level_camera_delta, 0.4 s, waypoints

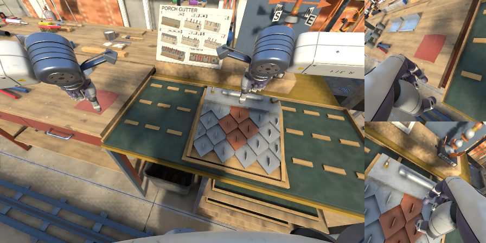R 212 330 401, -1 100 0, 43 1 90, 18, tips 14 24 124, 15 70 125, 7 44 74, -10 40 66, -22 39 59. L -286 330 362, 0 100 0, 57 0 -82, 18, tips 15 -24 124, 15 -70 125, 6 -43 74, -10 -40 66, -22 -39 60. Base. Camera 559, 0 76 65, 100 0 0

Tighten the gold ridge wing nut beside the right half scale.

done
